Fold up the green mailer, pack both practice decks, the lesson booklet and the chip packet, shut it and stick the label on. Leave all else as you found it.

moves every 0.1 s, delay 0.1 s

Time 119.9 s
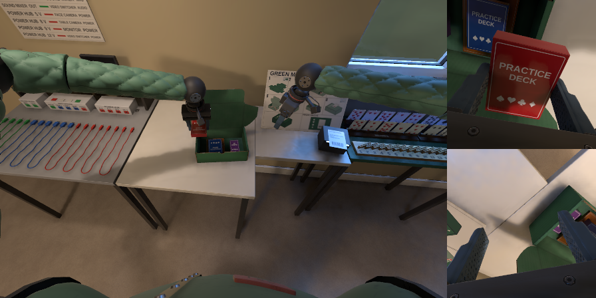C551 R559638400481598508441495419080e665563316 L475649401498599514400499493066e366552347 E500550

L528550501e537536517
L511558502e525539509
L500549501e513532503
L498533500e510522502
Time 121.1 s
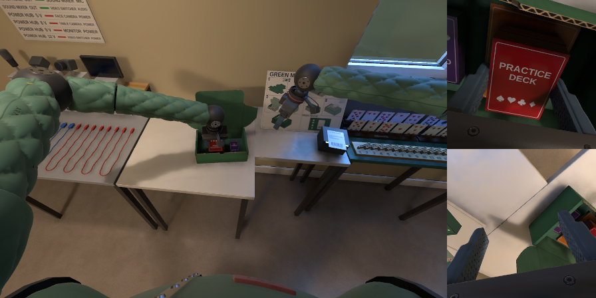C551 R557637402482598507444495417080e663563318 L488679403498599514400499493072e381570354 E500550

R475460524499486496496e468484535 L499493498
R476459523499486496500e468483533 L500473495
R476460522499487496496e465484533 L500452491e500490501
R471463522499486496496e461487535 L495442489e487471497
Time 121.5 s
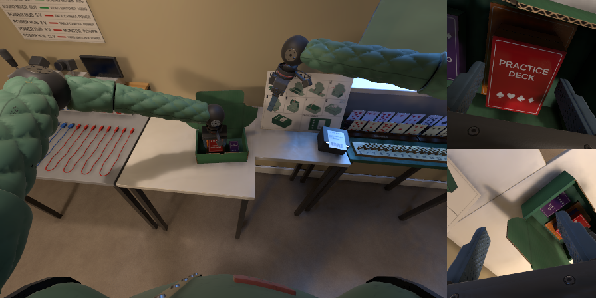C551 R546620413487599501464497407071e649554333 L488673401498599514400499493080e379566353 E500550

R466470521499486496500e457489535 L487447487500503499490e483470494
R459477519499486496500e452491536 L471458490502514497500e466475483
R454486516499487496500e449495535 L457474490504527495500e449488470
R451496512499487496500e449499532 L446490492505534493500e441494461
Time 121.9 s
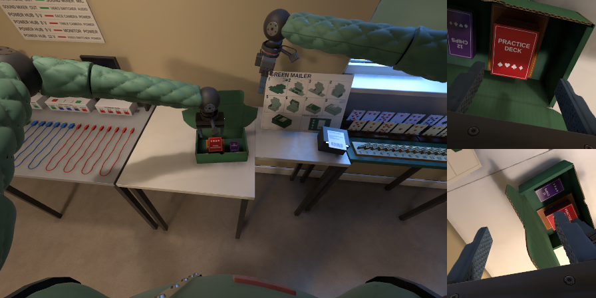C551 R531608422493600497483496402070e632548346 L480654397503599516400502506070e363554345 E500550

R450504508500486496500 L443498493505536493500
R452509505500486496500 L444500496505535494500
R455511504499487496500 L446496500505535494500
R473507502499492498500 L458486509505533494500
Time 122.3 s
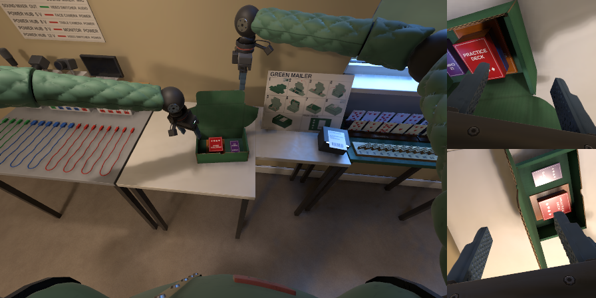C551 R512610426500600495502495400070e615549356 L458652395521596518416508554070e341554326 E500550

R490502500 L468475519505532494500e481495480
Re493500502 L483467528505532494500
L494462535505533494500
L504471541505534494500
